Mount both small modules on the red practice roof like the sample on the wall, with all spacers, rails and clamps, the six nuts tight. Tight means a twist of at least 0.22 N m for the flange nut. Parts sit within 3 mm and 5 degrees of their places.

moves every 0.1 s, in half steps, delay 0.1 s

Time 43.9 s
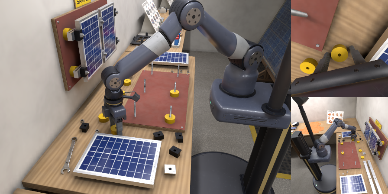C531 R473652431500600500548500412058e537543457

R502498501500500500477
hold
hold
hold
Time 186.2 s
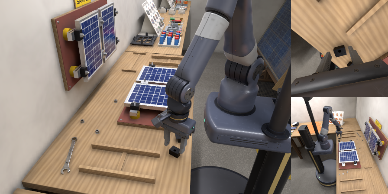C531 R527647399500600500422500562050e558513423

R501532502
R501516502
hold
hold
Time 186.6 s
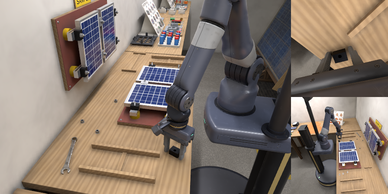C531 R527651399500600500422500562050e554515420

hold
R501498502500500500478
hold
hold
R502500501
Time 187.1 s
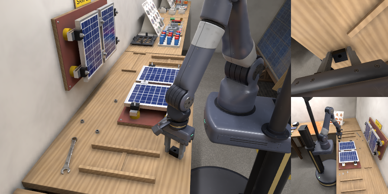C531 R527651399500600500422500562036e555515420

hold
hold
R501498502500500500493
R501490504
R501480510500498500500
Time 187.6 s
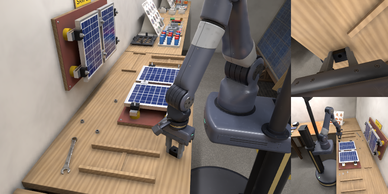C531 R527651399500600500422500562035e555515421

R501470527500492500500
R499460544500486500500
R500448564500480500500
R500438581500476500500
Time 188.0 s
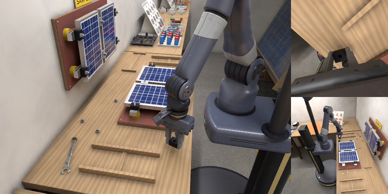C531 R527642408500600500416500554035e561509430

R501432589500474500500
R500428593502472499500
R500428593502472501500
R499430591502474501500
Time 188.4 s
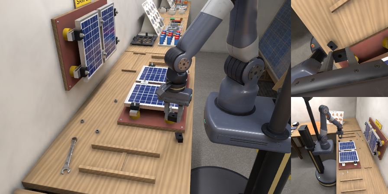C531 R527627428499600499407500536035e577501446

R500440579502478499500
R498450565502480499500
R498466546502486499500
R499480527502492499500
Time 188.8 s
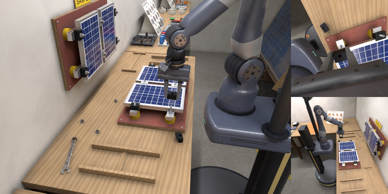C531 R527616442500600500402500522035e588499451

R499490513
hold
hold
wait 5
R500512500
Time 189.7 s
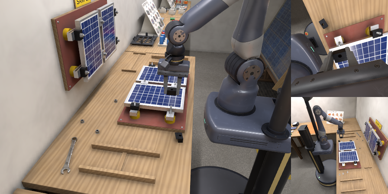C531 R527615443500600500402500520035e589499452

R502524499
R502542501498498501500
R502552501
R502546501
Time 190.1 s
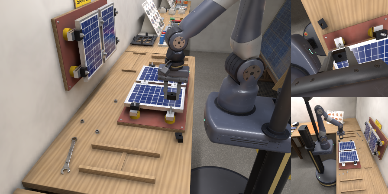C531 R528623443500600499402500520035e582500451

R502532499
R500522500
R501522502
R501528502
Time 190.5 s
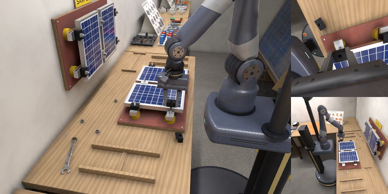C531 R528630443499600499402500520035e575501450

R500536500
R500534500
R500526500
R501514502
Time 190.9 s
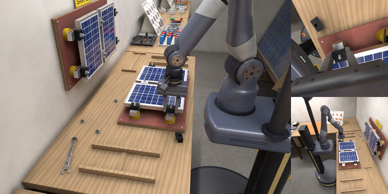C531 R528637443500600499402500520035e567504448

hold
hold
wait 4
R501500502500500500515
hold
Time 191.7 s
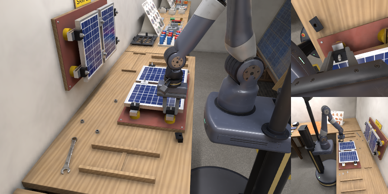C531 R528637443500600499402500520036e567504448

hold
R502498499
R502496499500498500500
R501492498500494500500
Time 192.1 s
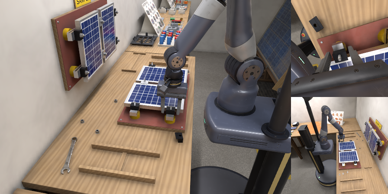C531 R528637443500600499402500519050e567504448

R503490495500486500500
R505494488500474500500
R508498483500460500500
R510500477500444500500
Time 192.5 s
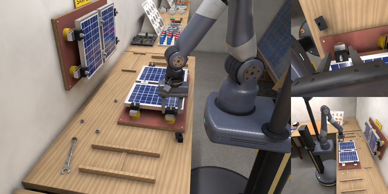C531 R529636440500600499400500500050e569503448

R511502472500434500500
R512504468500430500500
R512504468500430500500
R513504470500430500500
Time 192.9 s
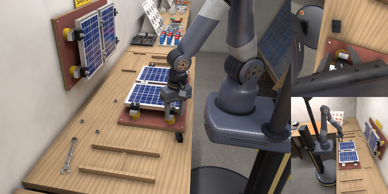C531 R531637433500600500413500450050e569503445

R512504468500428500500
R512504468500430500500
R512504468500428500500
R513504470498428501500
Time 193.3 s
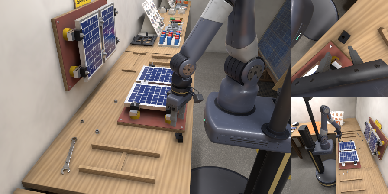C531 R533638426500600500452500413050e569504441

R511502472498432501500
R510502477500444500500
R507502480500454500500
R505500486500470500500
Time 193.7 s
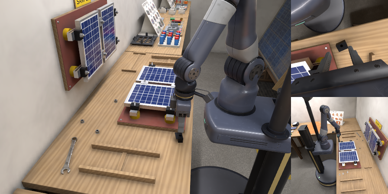C531 R535638420500600500497500400050e569504438

R503500495500482500500
R502500499
hold
hold
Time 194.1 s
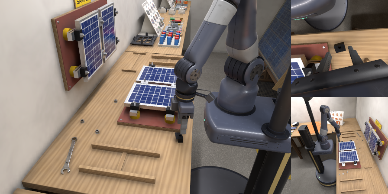C531 R536639420500600500502500400050e569504438

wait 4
R502498501
hold
hold
R501500502
R501504502
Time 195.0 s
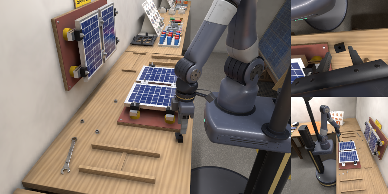C531 R536638420500600500502500400050e569504438

R501516502
R502532501
R502546501
R501548502
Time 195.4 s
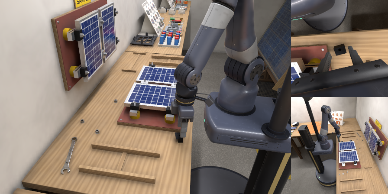C531 R536645420500600500502500400050e562507434

R501540502
R501526502
R501512502
hold
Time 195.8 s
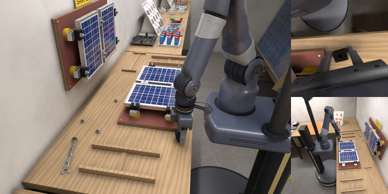C531 R536651420500600500502500400050e555511430

hold
R500498500500500500478
hold
hold
hold
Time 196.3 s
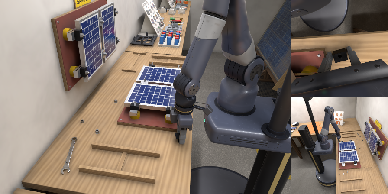C531 R536651420500600500502500400036e556511430

hold
R502490501
R502474501
R502450508499498502500
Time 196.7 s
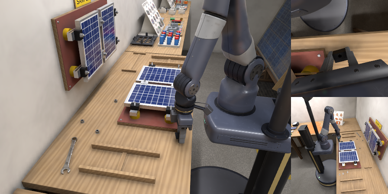C531 R536650420500600500502500400035e558509432

R502426516498496501500
R503418534500490500500
R502420555502484499500
R504436580502478499500
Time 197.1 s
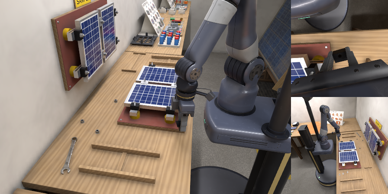C531 R536632426499600500510500400035e577501444

R505454600502472499500
R506470616502466499500
R505484623502464499500
R506490627502464501500
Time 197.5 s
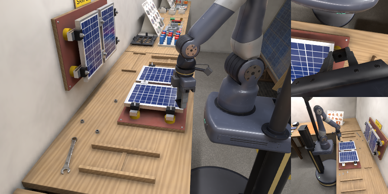C531 R538625447500600499530499405035e590499452

R506490627502464501500
R508488626504464499500
R508488626504462499500
R511488627504462499500
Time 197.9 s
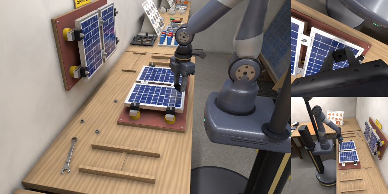C531 R539622473500600499555499416035e590499455

R511490629504462499500
R513490627502462499500
R515490626502462499500
R516488624502464499500
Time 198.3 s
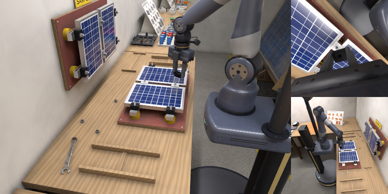C531 R542620501499600499576500435035e585500463

R516488626502462499500
R517490628502460499500
R516490626504462499500
R516490616502466499500
